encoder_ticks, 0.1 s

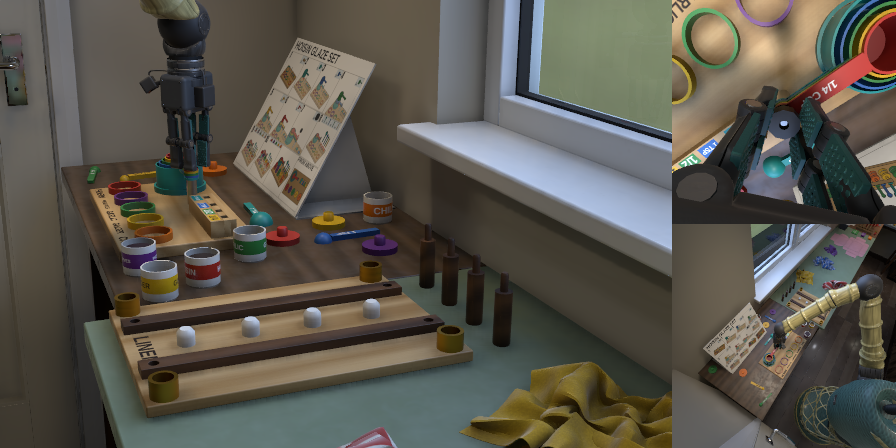R joints 147 22 20 113 -40 -47 98, 677 -196 106, 0 1 -100, 88 47 1, 24. Torso joints 503. Base. Camera 89 -1734 497, 47 83 -30, 87 -50 0
3721,2296,2280,3335,1591,1512,3165,24,503,0,0,2048

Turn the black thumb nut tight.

3742,2230,2225,3335,1688,1551,3378,15,503,0,0,2048
